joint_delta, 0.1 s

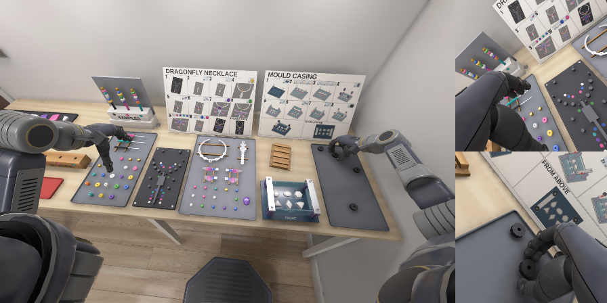R joints 51 65 -79 34 96 -47 -52, 625 -437 19, 0 0 -100, 93 36 0, 34, tips 15 23 124, 24 71 125, 6 71 125, -10 40 66, -22 39 60. L joints 89 53 -62 119 58 -92 9, 403 368 230, 0 0 -100, -100 0 0, 96, tips 15 12 123, 21 -106 124, 4 -106 125, -13 -107 122, -28 -104 102. Torso joints 660. Base. Camera 107 7 664, 60 5 -80, 9 -100 0

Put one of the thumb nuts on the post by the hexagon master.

R500500500500500500500490t500505500i500495500m500495500r500500499l500500500 B500500500
